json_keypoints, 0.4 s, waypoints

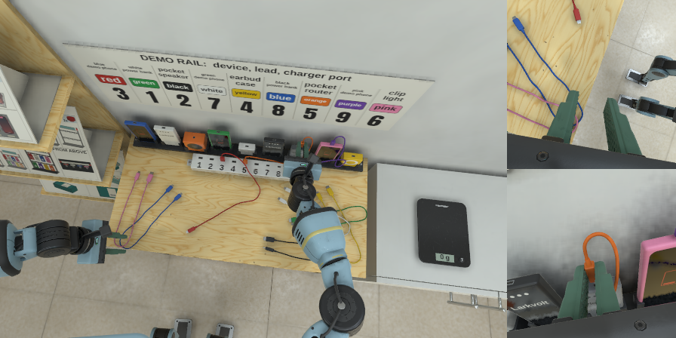R 789 -341 141, 91 0 -42, 0 -100 0, 10. L 417 159 157, 6 -40 -91, -99 -14 0, 30. Base. Camera 388 -232 1123, 30 4 -95, 12 -99 0
{"right": {"points": [680.8, -340.9, 191.7, 789.4, -326.0, 140.8, 789.4, -355.8, 140.7]}, "left": {"points": [409.9, 207.1, 267.1, 392.3, 155.2, 157.4, 442.2, 162.4, 157.5]}, "base": [0.0, 0.0, 0.000]}

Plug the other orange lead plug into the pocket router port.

{"right": {"points": [680.8, -339.9, 187.7, 789.5, -330.9, 136.8, 789.3, -350.9, 136.7]}, "left": {"points": [409.1, 207.4, 267.1, 391.5, 155.4, 157.5, 441.4, 162.7, 157.6]}, "base": [-0.6, 0.5, 0.000]}
